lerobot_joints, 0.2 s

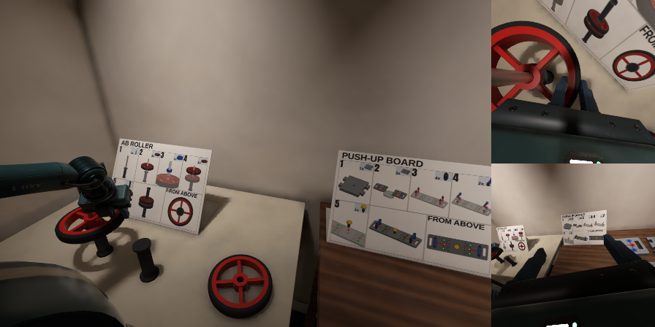R joints 14 63 68 141 -70 89 20, 273 -303 474, 85 47 -22, 49 -87 2, 110. L joints 51 108 -70 100 -101 52 48, 336 649 133, 31 31 -90, 71 -70 1, 24. Torso joints 345. Base. Head 33 25. Camera 106 50 545, 76 49 -42, 54 -84 0
{"right_j1.pos": 13.6, "right_j2.pos": 62.9, "right_j3.pos": 68.5, "right_j4.pos": 141.4, "right_j5.pos": -69.7, "right_j6.pos": 88.7, "right_j7.pos": 20.3, "right_grip.pos": 100, "left_j1.pos": 50.8, "left_j2.pos": 108.3, "left_j3.pos": -69.8, "left_j4.pos": 100.2, "left_j5.pos": -100.9, "left_j6.pos": 51.8, "left_j7.pos": 47.9, "left_grip.pos": 22, "t1.pos": 344.6, "forward.pos": 0.0, "left.pos": 0.0, "turn_left.pos": 0.0, "pan.pos": 33.0, "tilt.pos": 25.0}

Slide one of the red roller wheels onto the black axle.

{"right_j1.pos": 13.6, "right_j2.pos": 63.0, "right_j3.pos": 68.4, "right_j4.pos": 141.5, "right_j5.pos": -69.7, "right_j6.pos": 88.6, "right_j7.pos": 20.3, "right_grip.pos": 100, "left_j1.pos": 50.7, "left_j2.pos": 108.1, "left_j3.pos": -70.0, "left_j4.pos": 100.1, "left_j5.pos": -101.0, "left_j6.pos": 51.5, "left_j7.pos": 47.9, "left_grip.pos": 0, "t1.pos": 344.4, "forward.pos": 0.1, "left.pos": -0.1, "turn_left.pos": 0.0, "pan.pos": 33.0, "tilt.pos": 25.0}
